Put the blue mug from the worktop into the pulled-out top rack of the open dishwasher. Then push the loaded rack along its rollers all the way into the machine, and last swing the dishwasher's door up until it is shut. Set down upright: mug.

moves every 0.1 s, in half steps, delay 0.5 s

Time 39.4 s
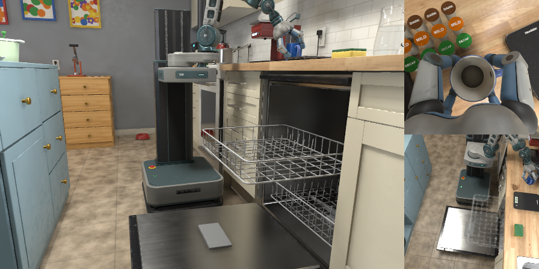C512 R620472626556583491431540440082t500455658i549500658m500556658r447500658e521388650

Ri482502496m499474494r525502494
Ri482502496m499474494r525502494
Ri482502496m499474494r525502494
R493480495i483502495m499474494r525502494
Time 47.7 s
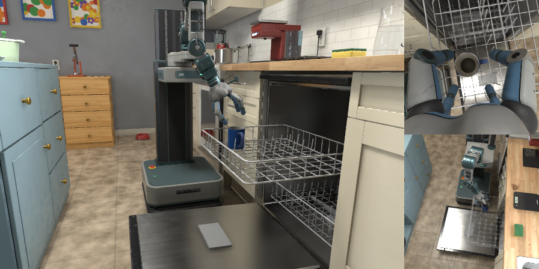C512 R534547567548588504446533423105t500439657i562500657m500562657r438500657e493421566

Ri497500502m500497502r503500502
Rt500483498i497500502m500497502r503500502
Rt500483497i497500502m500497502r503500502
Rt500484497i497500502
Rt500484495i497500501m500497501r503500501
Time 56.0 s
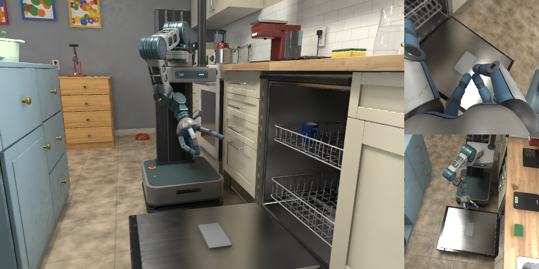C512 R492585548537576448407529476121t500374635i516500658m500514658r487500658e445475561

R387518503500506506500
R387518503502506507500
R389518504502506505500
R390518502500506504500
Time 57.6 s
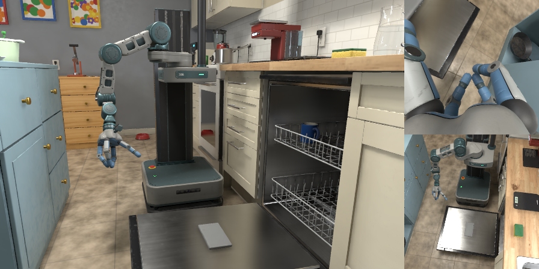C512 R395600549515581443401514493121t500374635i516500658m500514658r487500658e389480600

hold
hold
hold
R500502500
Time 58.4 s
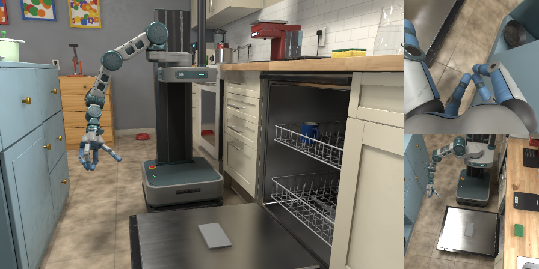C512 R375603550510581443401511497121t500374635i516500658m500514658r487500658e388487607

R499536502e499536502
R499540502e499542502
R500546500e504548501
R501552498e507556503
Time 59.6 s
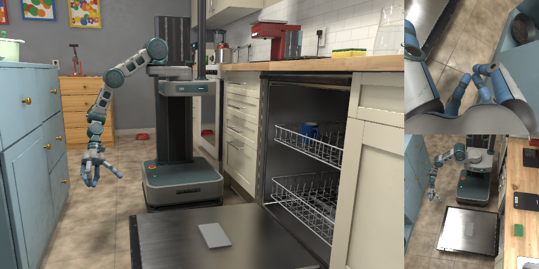C512 R375625550510581443401510497121t500374635i516500658m500514658r487500658e389507608

R500538500e500538500
R500538500e500538500
R500540500e500540500
R500540500e498538499
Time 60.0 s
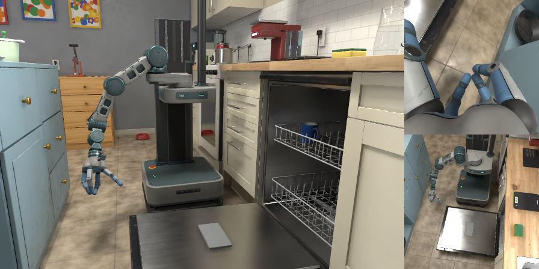C512 R375634549510581443401510497121t500374635i516500658m500514658r487500658e389517608

R500538500e498538499
R500538500e500538500
R500540500e502540501
R500540500e500540500
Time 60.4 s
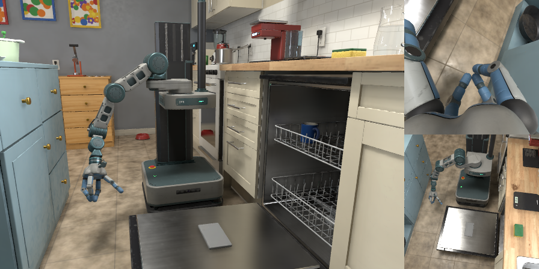C512 R375643549510581443401510497121t500374635i516500658m500514658r487500658e389526608

R500540500e500538500
R500540500e500538500
R500540500e500538500
R500538500e498538499
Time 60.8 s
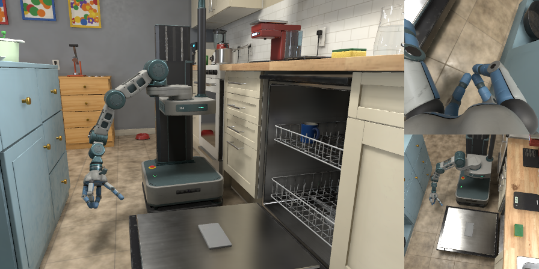C512 R375652549510581443401510497121t500374635i516500658m500514658r487500658e389534608

R500540500e500542500
R500540500e502542501
R500540500e502540501
R500538500e498536499
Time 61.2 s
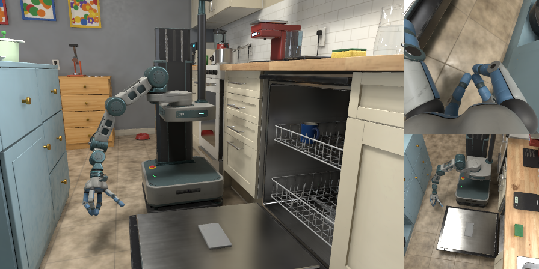C512 R375660549510581443401510497121t500374635i516500658m500514658r487500658e389543608

R500540500e498538499
R500540500e500540500
R500538500e500538500
R500538500e500538500
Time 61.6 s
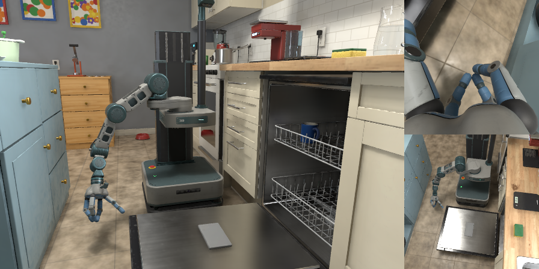C512 R375669549510581443401510497121t500374635i516500658m500514658r487500658e389552608

R500538500e500538500
R500538500e500536500
R500538500e500538500
R500538500e500538500
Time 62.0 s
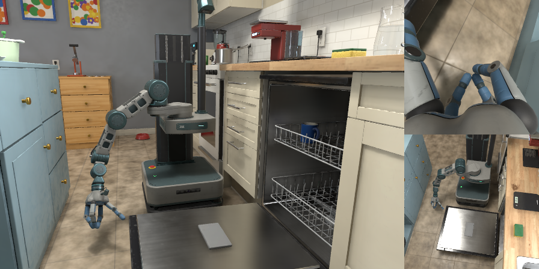C512 R375677549510581443401510497121t500374635i516500658m500514658r487500658e389560608

R500538500e500538500
R500536500e500536500
R500536500e500534500
R500536500e501534498
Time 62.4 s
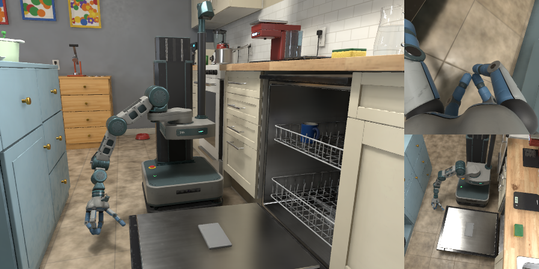C512 R375686549510581443401510497121t500374635i516500658m500514658r487500658e389568608

R500534500e495532496
R500528500e491524494
R498520499e494518498
R500514500e500514500
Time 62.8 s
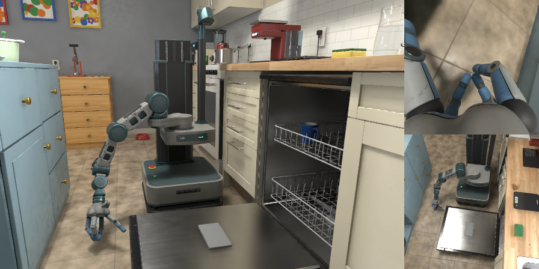C512 R375694549510581443401510497121t500374635i516500658m500514658r487500658e389577608

R499508502e504510501
Re502504501
hold
hold
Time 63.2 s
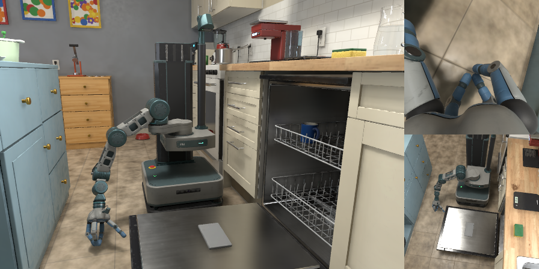C512 R375701549510581443401510497121t500374635i516500658m500514658r487500658e388583607

hold
R525504512500502500500
R551508524
R557508525
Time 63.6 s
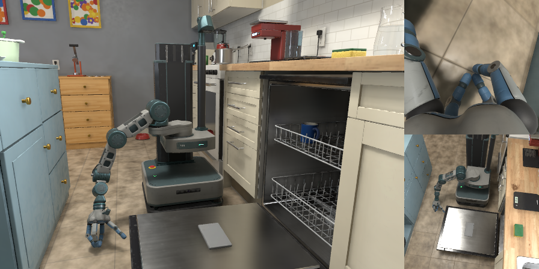C512 R375702549510581443401510497121t500374635i516500658m500514658r487500658e388585607

R548502515
R531488508
R522472504
R520450493499490497500t500497497
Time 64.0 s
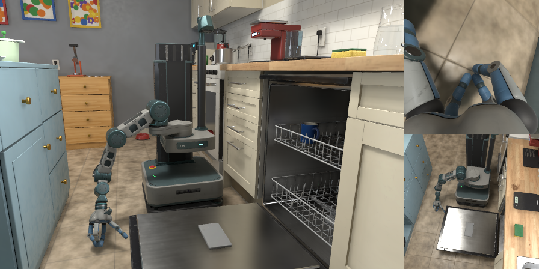C512 R379702551510581443401511498121t500374635i516500658m500514658r487500658e387584607

R520430482500480496500
R526406472498472493500
R530388467497468492500t500493494
R535374465497466490500t500492493
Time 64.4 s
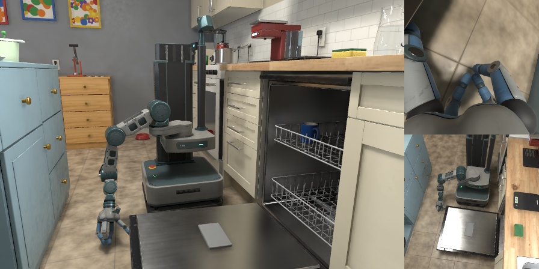C512 R385701554508581442400509499116t500379640i516500658m500514658r487500658e387581606

R542366465499466491500t500492493
R547362469499466491500t500495495
R553362474499466491500t500499499
R561362477502468490500t500499499
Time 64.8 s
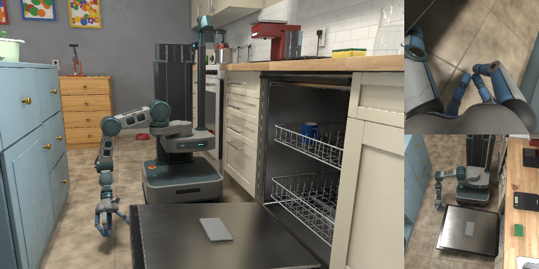C512 R388685550518580443402511483115t500380641i516500658m500514658r487500658e383568603

R568364480502470490500t500500499
R574368486502472490500
R580370488504472489500t500500499
R586372493506474490500
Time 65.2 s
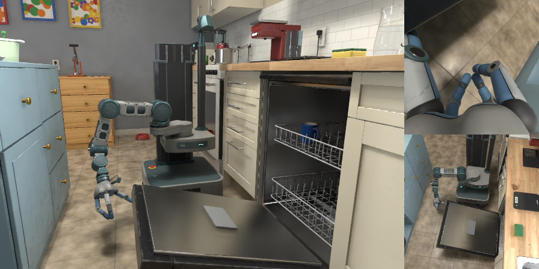C512 R397658544535578448410513459119t500375637i516500658m500514658r487500658e384544598

R589374497506476491500t500494495
R596376501504478491500t500494495
R599378505506480491500
R604382509507482492500t500493494
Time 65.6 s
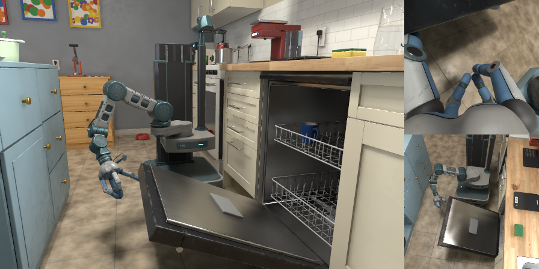C512 R410630541549576457422516440115t500379640i516500658m500514658r487500658e393522596

R608386510506484491500e581444530
R613390514506484491500e577454534
R615392519507486492500t500492493
R618398523507488494500t500492492
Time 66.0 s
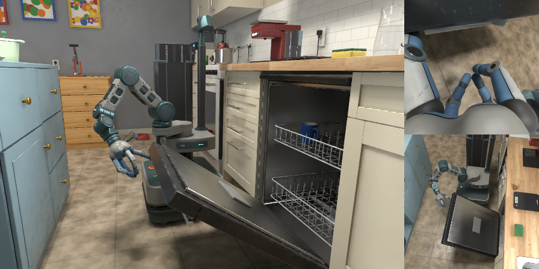C512 R428605541559574467435519426115t500380641i516500658m500514658r487500658e409504597

R620402523505488493500t500491491
R621408526505490493500t500493493
R624412529505492493500
R626416530505492493500
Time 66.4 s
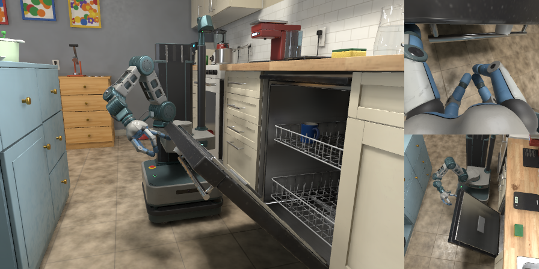C512 R450581544564572475446521419116t500379640i516500658m500514658r487500658e426492604

R627420533505492493500
R629426533e545498544
R632432537504498495500e527500547
R632438537t500493494e525504544
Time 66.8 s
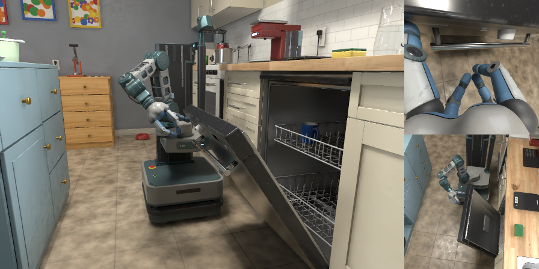C512 R475562548568571481453522415117t500378639i516500658m500514658r487500658e444486613

R632442537502500494500
R629448538501502496500t500494494
R625454538501504496500t500497497
R615464537501506498500t500501501
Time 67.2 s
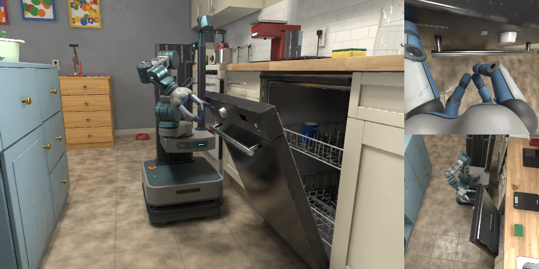C512 R501546555570570485458523412118t500377638i516500658m500514658r487500658e456485623

R603470534501506498500
R590476529501506498500t500501501
R578482524499508497500
R565486519
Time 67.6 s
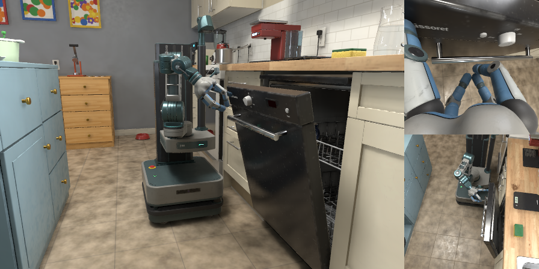C512 R527535562572568485459524412121t500374636i516500658m500514658r487500658e463486632

R555488518500506500500
R544490513500506500500
R538492513500506500500
R531494510500506500500
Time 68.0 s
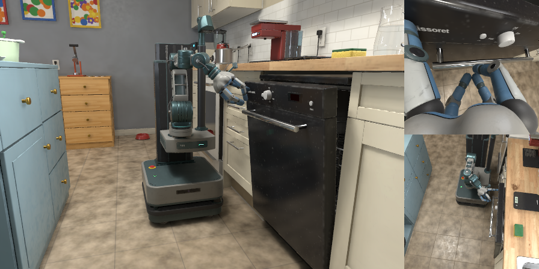C512 R548530569572567484457525413119t500375637i516500658m500514658r487500658e468487636

R527494508500508500500
R521496506
hold
hold
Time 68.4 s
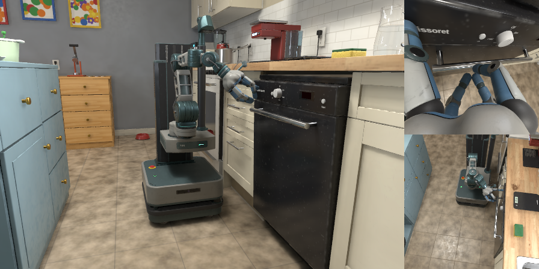C512 R558528572572567482456524414119t500376638i516500658m500514658r487500658e471488639

Rt500499499
R500498500
Rt500499499
R481500495501500503500t500535519i539500501m500537502r462500502
